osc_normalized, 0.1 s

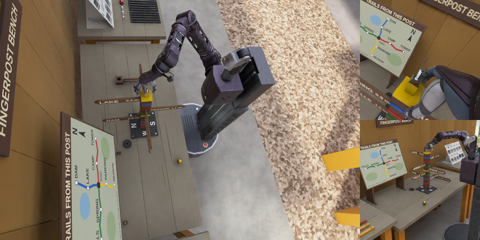R 505 60 432, 4 29 -96, 100 2 5, 67, tips 12 0 104, 20 79 105, 5 79 105, -8 35 53, -18 33 46. Base. Camera 605 530 1303, -25 -32 -91, -96 18 20

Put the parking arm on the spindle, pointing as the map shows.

[-0.001, -0.044, 0.031, 0.000, 0.000, 0.000, -0.66, 0.000, 0.000, 0.000, 0.000, 0.000, 0.000, 0.000, 0.000, 0.000, 0.000, 0.000, 0.000, 0.000, 0.000, 0.000, 0.000, 0.000, 0.000]
